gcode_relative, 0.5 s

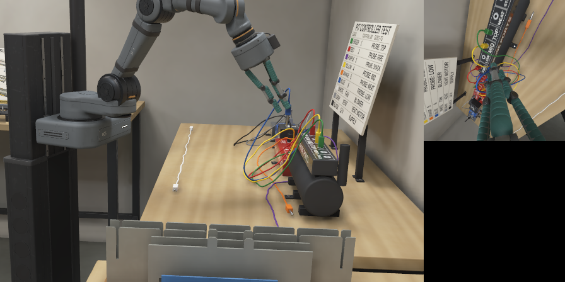R 729 -44 1110, 50 21 -84, -7 -96 -28, 16. Base. Camera 1033 -1457 1347, -33 92 -23, 94 34 3

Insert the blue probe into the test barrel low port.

G91 G1 X57.5 Y42.3 Z-19.5 A0.5 B-0.1 C-0.4 S0.0
